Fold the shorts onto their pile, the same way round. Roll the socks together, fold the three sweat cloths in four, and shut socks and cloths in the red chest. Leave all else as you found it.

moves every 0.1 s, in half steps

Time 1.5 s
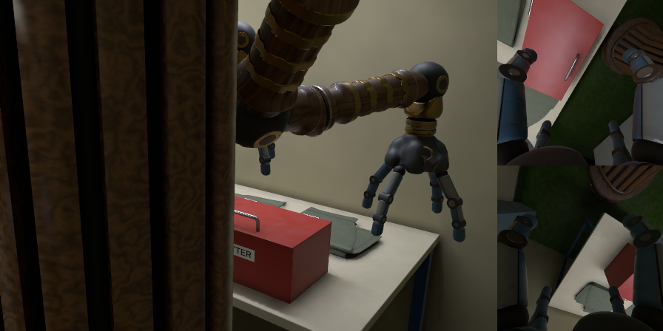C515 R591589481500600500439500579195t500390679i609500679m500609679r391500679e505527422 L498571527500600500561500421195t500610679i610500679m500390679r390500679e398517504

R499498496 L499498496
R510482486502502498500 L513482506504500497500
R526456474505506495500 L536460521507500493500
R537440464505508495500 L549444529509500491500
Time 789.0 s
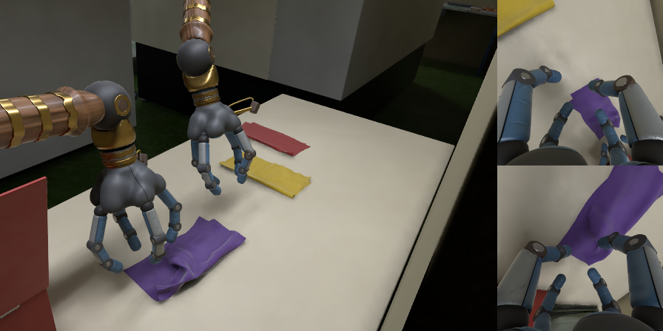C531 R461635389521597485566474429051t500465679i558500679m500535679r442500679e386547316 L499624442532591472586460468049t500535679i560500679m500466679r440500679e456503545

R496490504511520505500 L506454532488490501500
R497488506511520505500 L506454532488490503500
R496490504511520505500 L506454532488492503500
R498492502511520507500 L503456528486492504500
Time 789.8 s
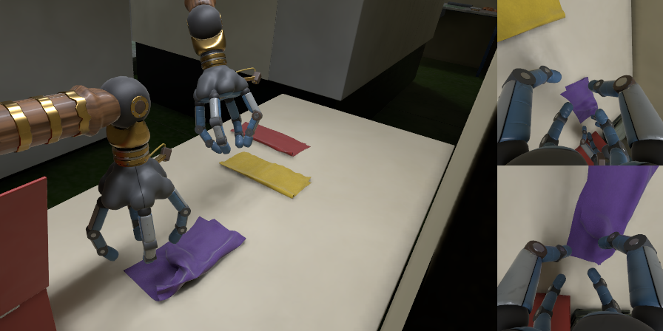C531 R461634390507600494541492409051t500465679i558500679m500535679r442500679e384552319 L500606452530586458592462488049t500535679i560500679m500466679r440500679e442488560

R498502500507520509500e505504509 L489466509485494506500
R498502500509520507500 L489464511485492508500
R500500498509522507500 L491464511485492508500
R498500496505516505500 L493474509489496505500e497460494
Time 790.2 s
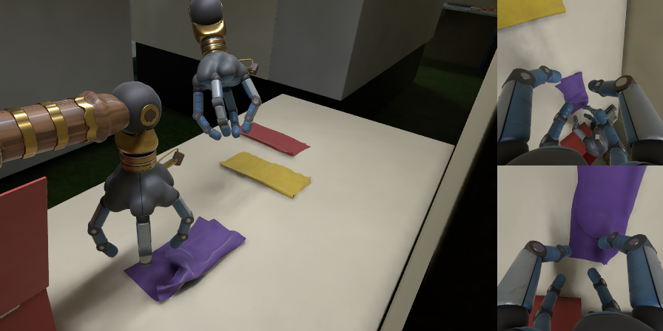C531 R461634390500600499526499404051t500465679i558500679m500535679r442500679e384554320 L498599455528582451594466497049t500535679i560500679m500466679r440500679e436482564

R498498498502506502500 L494488503
hold
R498500500500500500500
hold
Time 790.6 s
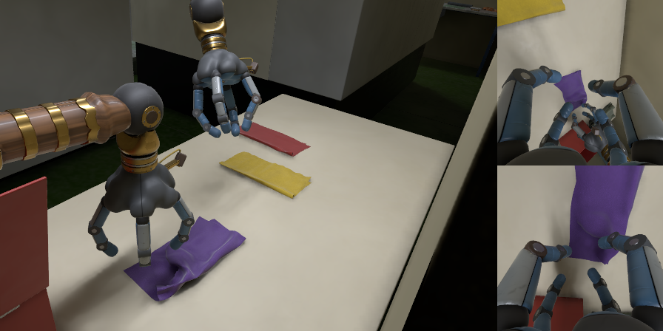C531 R461634390500600500525500403051t500465679i558500679m500535679r442500679e384554320 L498598455527582450594467498049t500535679i560500679m500466679r440500679e436478563

R496500500t500502499i571500491m500496498r429500491
R496504498t500508497i584500482m500488495r415500482
R498508498t500502499i577500476m500497499r423500476
R498508498t500507497i531500483m500490496r469500483
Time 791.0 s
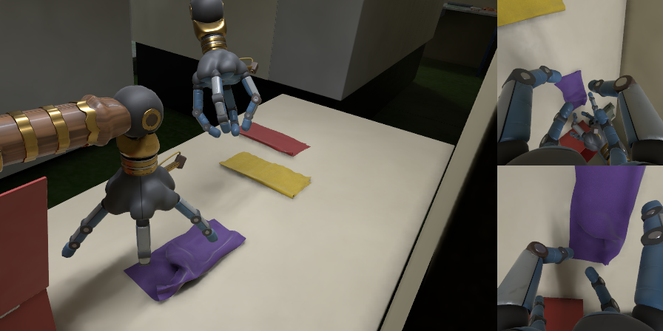C531 R461636390500600500525500403039t500469677i639500663m500528677r361500663e383555320 L498598455527582450594467498049t500535679i560500679m500466679r440500679e436478563

R496508500t500498502i512500490m500504503r488500490
R496508500t500502499i502500498m500497499r497500498
R498508500t500497502i504500497m500506503r497500497
R498508500
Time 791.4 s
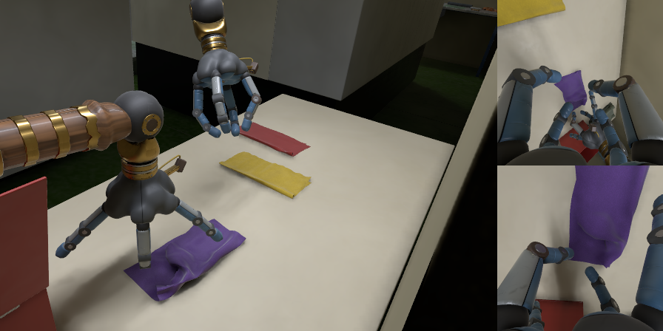C531 R461638390500600500525500403039t500470678i645500658m500529677r355500659e383556321 L498598455527582450594467498049t500535679i560500679m500466679r440500679e436478563

R498506498
R498506498t500499501
R498508498
R498508500
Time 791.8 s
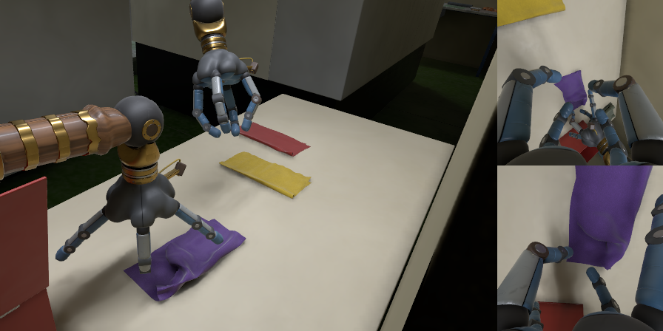C531 R460640390500600500525500403044t500468679i646500657m500532679r354500658e383557322 L498598455527582450594467498049t500535679i560500679m500466679r440500679e436478563

R498504500
hold
hold
hold
R496506498e504496504
